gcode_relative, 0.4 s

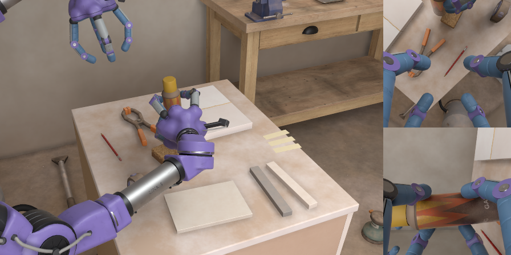R 824 -245 996, 66 74 -8, -53 39 -75, 69, tips 0 -46 178, 44 -2 178, -2 43 178, -45 3 178. L 771 -63 1147, 9 -23 -97, -58 -80 14, 75, tips 0 47 179, 47 0 179, 0 -47 179, -47 0 179. Camera -51 -923 1637, 69 48 -54, 57 -82 -1

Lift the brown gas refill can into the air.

T1 G91 G1 X-11.6 Y79.6 Z4.2 A-1.8 B-1.6 C13.3 S54.1
T1 M100 (index) 0.0 1.2 0.0
T1 M100 (ring) 0.0 -1.5 0.9
T2 G91 G1 X14.9 Y-27.0 Z-10.8 A-6.3 B-3.3 C-3.3 S75.1
